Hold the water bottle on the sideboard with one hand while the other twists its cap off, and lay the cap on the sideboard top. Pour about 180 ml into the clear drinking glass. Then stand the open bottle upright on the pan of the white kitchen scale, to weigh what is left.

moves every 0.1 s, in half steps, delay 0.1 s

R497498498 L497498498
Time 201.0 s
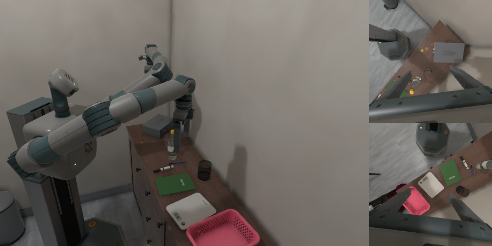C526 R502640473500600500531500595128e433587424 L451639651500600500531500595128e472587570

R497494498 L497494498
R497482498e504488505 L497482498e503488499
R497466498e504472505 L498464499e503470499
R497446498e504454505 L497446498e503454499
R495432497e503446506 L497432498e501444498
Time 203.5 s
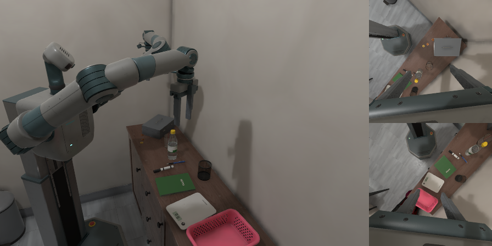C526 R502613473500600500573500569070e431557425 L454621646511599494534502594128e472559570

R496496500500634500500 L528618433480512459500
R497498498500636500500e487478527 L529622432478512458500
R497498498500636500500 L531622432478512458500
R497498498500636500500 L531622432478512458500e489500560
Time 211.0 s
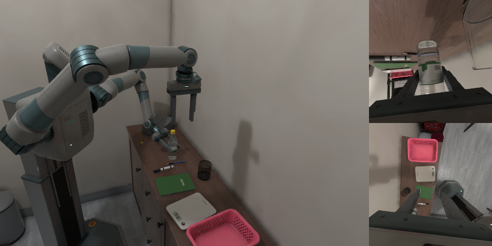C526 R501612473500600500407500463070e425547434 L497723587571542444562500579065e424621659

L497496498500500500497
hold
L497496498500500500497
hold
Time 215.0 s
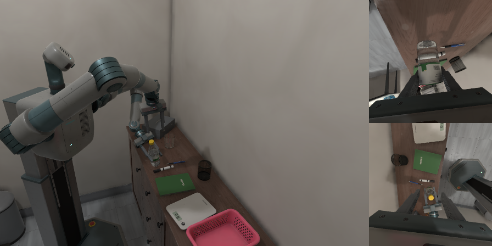C526 R465660537506598521407513466070e435558450 L467724561560555442578476558061e419628660

R446586592511502497500e520544580
R461586577511500497500e534568558
R474578559510500499500e542580535
R486562538508500498500e538572519
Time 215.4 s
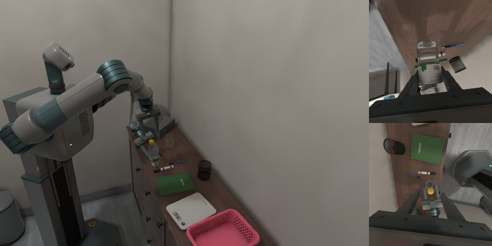C526 R459674551508596525407516467070e438566461 L467724561560555442578476558061e419628660

R493542521e526552510
hold
R495510504
hold
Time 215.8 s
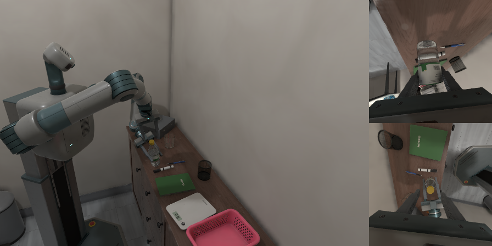C526 R458679554509596528407518468070e441571462 L467724560560555442578476558061e419628660

hold
L498498499
hold
hold
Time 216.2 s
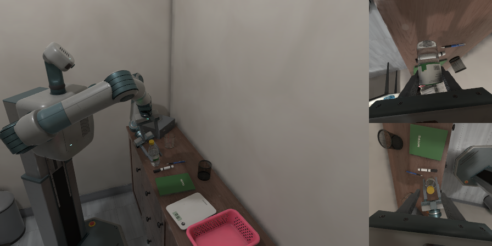C526 R458680554509596528407518468070e442572462 L467724561560555442578476558061e419628660

hold
L498498499
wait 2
R497506501501496498482e509518500
R497518505499492497500e515532502
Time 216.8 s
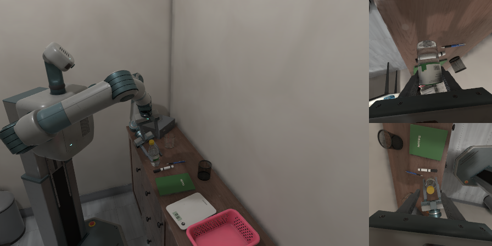C526 R458680554509596528407518467058e442572462 L467724561560555442578476558061e419628660

R499536511500486496500e526556503
R500550516498482495500e531574506
R500552516498484495500e531580506
R500548516500488496500e525568509
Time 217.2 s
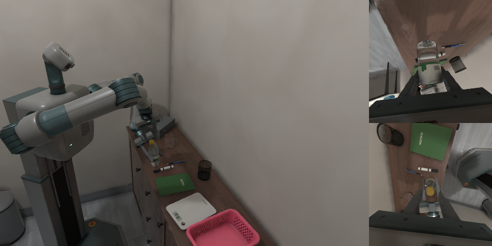C526 R459686556509596528411520460052e446582462 L467724561560555442578476558061e419628660

R500536512e515548511
R498524508
R498512503
hold
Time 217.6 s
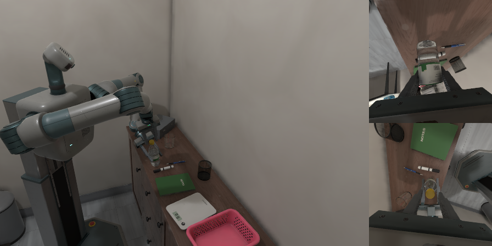C526 R459691558509596528412521457052e448587463 L467724561560555442578476558061e420628660

hold
R498500499500500500460
R497500498500500500460
R497498498500500500460
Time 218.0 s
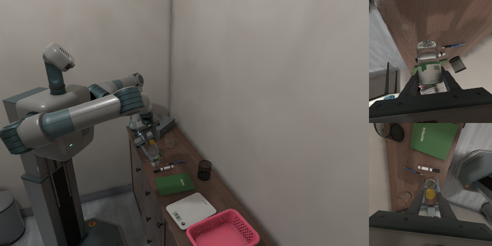C526 R459692558509595528412521457030e448587463 L467724561560555442578476558061e420628660

R497498498500500500490
R497498498498496499490
R497498498497480494490
R497498498496456486500
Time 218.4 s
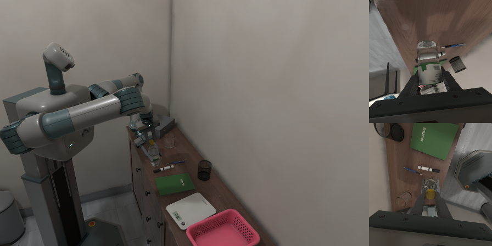C526 R459692558509596528412521456030e448587463 L467724561560555442578476558061e420628660

R497498498492424477500
R497498496490396469500
R499498497488376464500
R499498497488368461500
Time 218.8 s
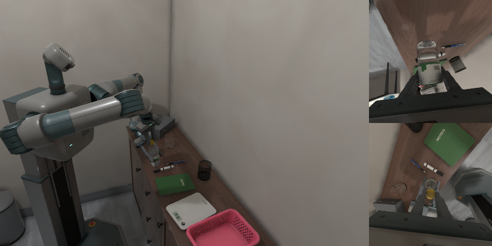C526 R459692558509596528440528425030e448589462 L467724561560555442578476558061e419628660

R497498498488364461500
R497498498488364459500
R497498498488364459500
R497498498487364458500e504516500
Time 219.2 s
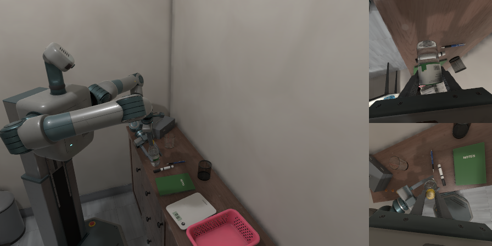C526 R459692558509596528511527404030e450594460 L467724561560555442578476558061e420628660

R497498498487362458500
R498498499488362459500
R498498499488362459500
R499498497488364459500
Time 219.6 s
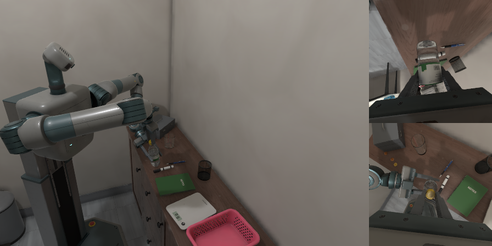C526 R459691558509596528577511437030e451596459 L467724561560555442578476558061e419628660

R498498499488364459500
R498498499488364459500e502510501
R497498498488362459500
R497498498488362459500
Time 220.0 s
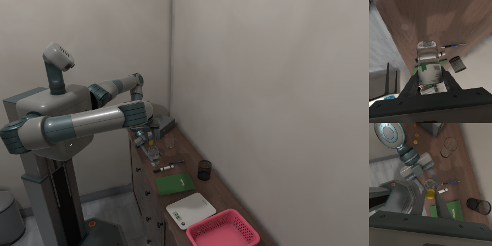C526 R459691558509596528598487515030e451598458 L467724561560555442578476558061e419628660

R497498498488362459500
R497498498488362459500
R498498499488362459500
R498498499488362459500e502508501 L498498499
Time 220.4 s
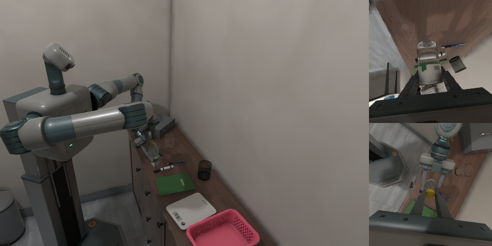C526 R459691557509596528557472577030e452600458 L467724561560555442578476558061e419628660

R498498499488364459500
R497498498488364459500
R496498500488364459500
R496498500488362461500
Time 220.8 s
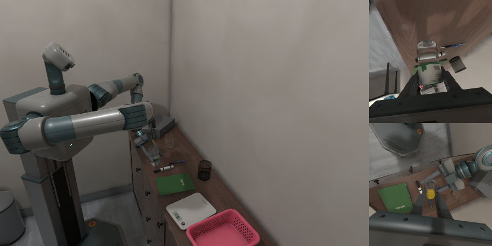C526 R459691557509596528485474595030e452601457 L467724561560555442578476558061e419628660

R496498500488362461500
R497498498488362461500
R497498498488362461500e501506503
R498498499488366459500
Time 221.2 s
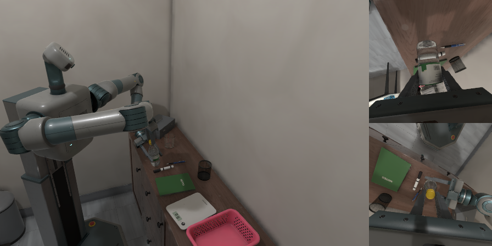C526 R459691558509596528420490559030e452602457 L467724561560555442578476558061e419628660

R498498499490384465500
R497498498492406473500
R497492496495440481500 L498498499500500500497
R496488495
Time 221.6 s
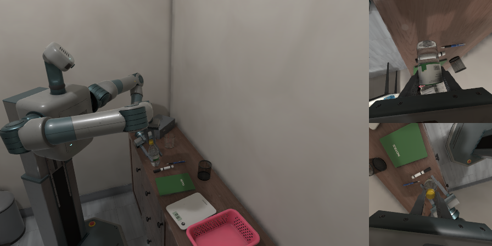C526 R459691558509596528401505512030e452602457 L467724561560555442578476558061e419628660

R496488495
hold
R497494498500498500500
hold
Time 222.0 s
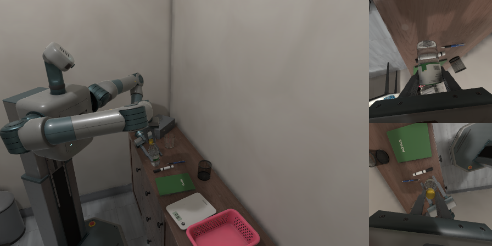C526 R459690557509596528400509503030e452601456 L467724561560555442578476558061e419628660

R498498499
hold
hold
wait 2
R496488495
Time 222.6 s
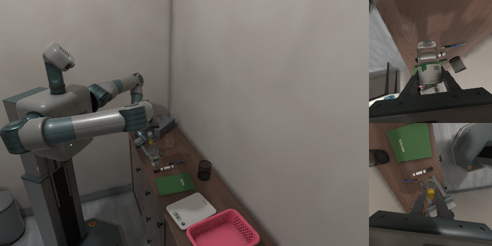C526 R459690557509596528400508503030e452602456 L467724561560555442578476558061e419628660

R497480489500502500500 L499496497
R501476478499508502500 L497488496
R505478466499518502500 L498478499
R512492454500528504500 L496462507501498503500
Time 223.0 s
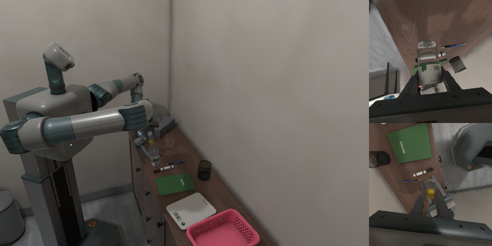C526 R459687555509596527401508506030e452599454 L467723561560555442578476558061e420627660

R520508445499538506500 L492454518498494508500
R524522438498544508500 L488456537493490517500
R527528435498548508500 L483464555488484525500
R527530435498550508500e501502469 L481476574486480533500e534380471
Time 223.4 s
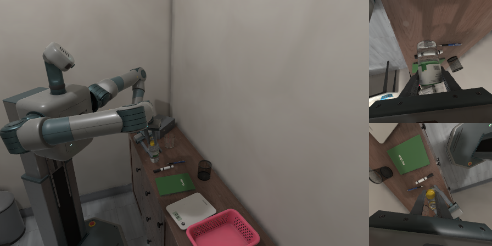C526 R463689546511596525404504528030e452599448 L466717565558558443577484562061e427612657

R528530433498550508500 L477486586484478537500e523390472
R525530434498550508500 L476494592484476541500e527398465
R526530432498550508500 L474498595483474543500e531408460
R526530432498550508500 L474498595483474543500e543418453
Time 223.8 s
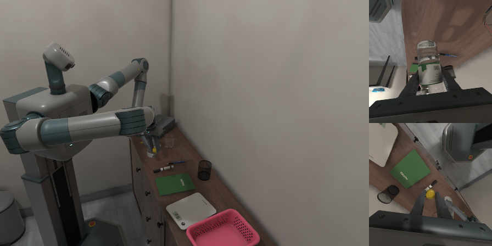C526 R467694536513597520415500552030e452599442 L463716579552565444570505572061e431595652

R527530431497550510500 L473498593483474543500e542430454
R526530432497550510500 L473498593483474543500e538442457
R525530434498550508500 L473498593483474543500
R525530434498550508500 L473498593483474543500
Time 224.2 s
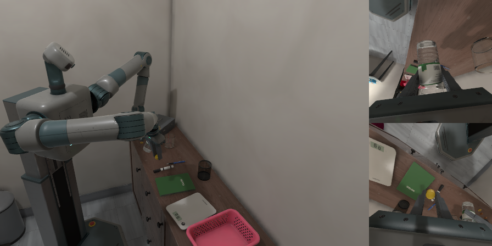C526 R472699525513598516432497573030e452601437 L460716594544570445555527579061e437585646

R525530434498550508500 L472498592483474543500
R528530433498550508500 L473502586483476543500
R525532434498550508500 L474510575485478544500
R525530434498550508500 L478520556485482544500
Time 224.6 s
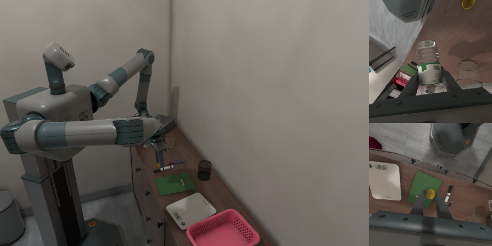C526 R476704515512599511455495589030e452604431 L456717608535574443537545581061e442582641

R525530434498550508500 L481528538486488545500
R525530434498550508500 L485532519486492545500
R525530434498550508500 L486530508488496546500
R524530433498550508500 L487528499488498546500
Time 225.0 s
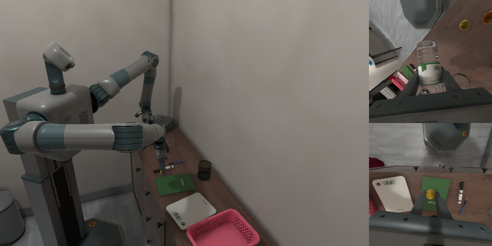C526 R481709505510599507480495598030e452607426 L454722613520576439520558579061e450587637

R524532433498550508500e498518476 L486522497489500544500
R525530434498550508500 L484518496488500542500
R524532438498550508500 L484514496490500538500
R519544446498550508500 L486510497493500528500
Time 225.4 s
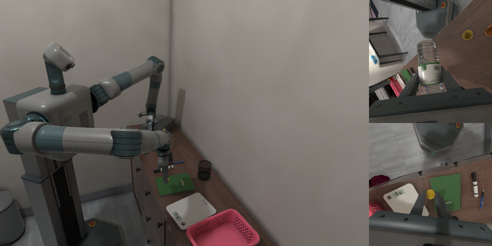C526 R485715495507600504508496600030e451609422 L452725612502575434505566575061e459594631

R515558458498550508500 L490506497495500520500
R508576470498548508500
R503590483498548508500
R498596492497544505500 L496496500499500502500
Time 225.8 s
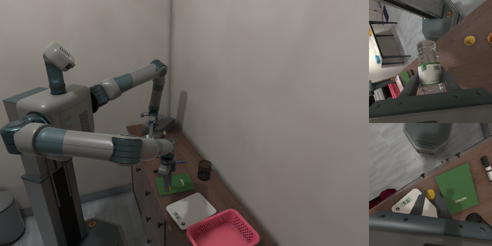C526 R487725490502600501534498594030e452617421 L451727612496573432499568574061e462597629

R495592497498538503500 L496496500
R497576498499528502500
R496560500
R497540498500508500500
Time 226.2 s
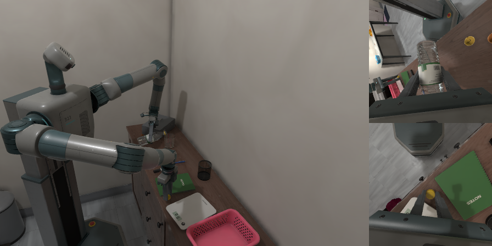C526 R487738490500600500550500587030e452627424 L451727612496573432499568573061e462597629

R497526498
R498512499500502500500
R498504499
hold
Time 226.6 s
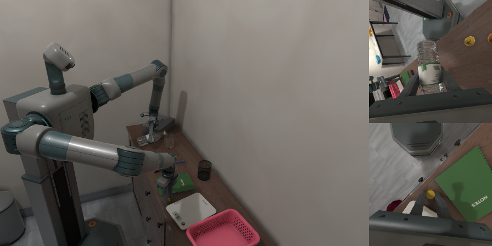C526 R487742490500600500551500586030e452630425 L451727612496573432499568573061e462597629

hold
hold
hold
R498500499502500501518 L497490498498500508500
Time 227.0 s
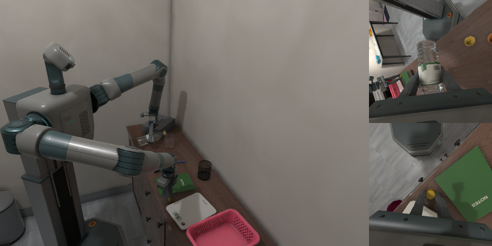C526 R487742490500600500551500586030e452630425 L451727612496573432499568573061e462597629

L495486497495500513500
L493480496494500519500
R497496498 L490476497494500522500
R497488498e502488505 L490474497494500522500e523512476
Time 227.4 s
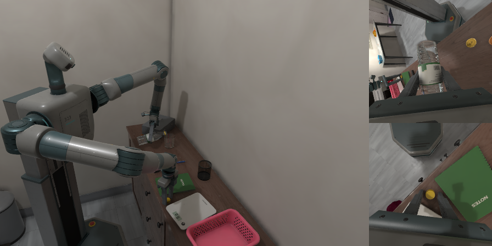C526 R487742490500600501551500586048e452630425 L450725612490571430493570572061e465599626

R497474498500500500522e503478504 L492474498494500522500e518508480
R496450495e503462495 L494474499494500519500e517510482
R493426487 L494476499495500518500
R488414468 L495480497495500513500
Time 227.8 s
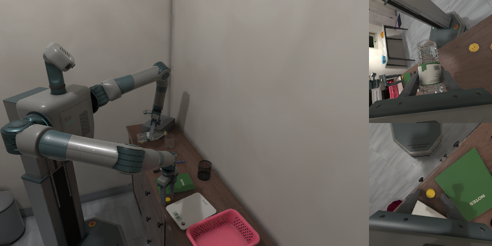C526 R487738489500600501551500586070e452627425 L450722612483567428486570570061e467599624

R481414444 L497482498497500510500
R472426415500500500500 L497488498498500508500
R463438394 L497490498
R460448379 L497492498
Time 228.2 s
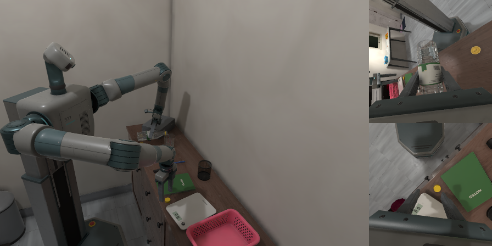C526 R483724478500600501551499586070e449615412 L449720611478565427482571568061e469600621

R457454373 L498492499499500502500
R456456370e446456392
R456458370 L497494501499500502500
R458460378
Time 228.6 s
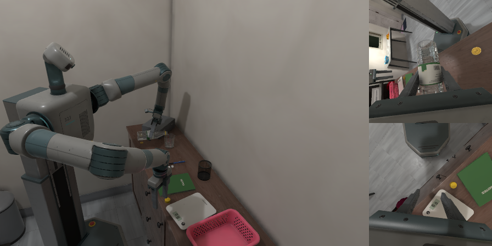C526 R477717459500600501551499586070e440607393 L449719611478564427481571568061e469600621

R462466392 L496494500
R470472414 L497494498501500503500
R477480439 L498494499
R486488464 L498494499
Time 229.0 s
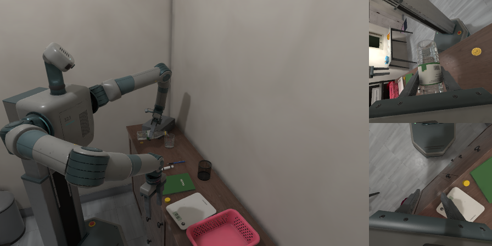C526 R472713445500600501551499586070e433604383 L449719611477564427480571568061e469601621

L498494499499500502500
hold
L497494501499500502500
hold
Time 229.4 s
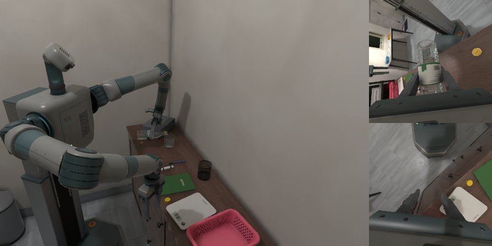C526 R471712442500600501551500586070e430603379 L449718611477564426480571568061e470601620

L498494499499500502500
hold
L498494499499500502500
L497494498
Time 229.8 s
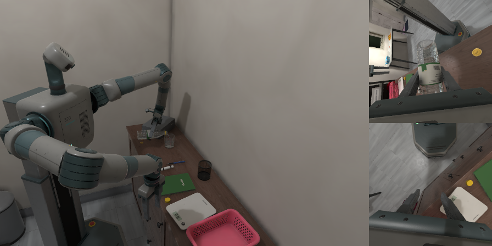C526 R471712442500600500551500586070e430603379 L449718611476563426479571567061e470601620

L497494498501500503500
L497494498
L498494499499500502500
L498494499499500502500
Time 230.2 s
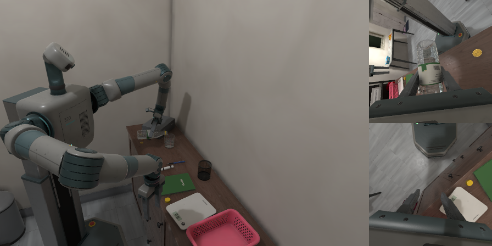C526 R471712442500600500551500586070e430603379 L449718611475563426478571567061e470601620

hold
hold
hold
hold
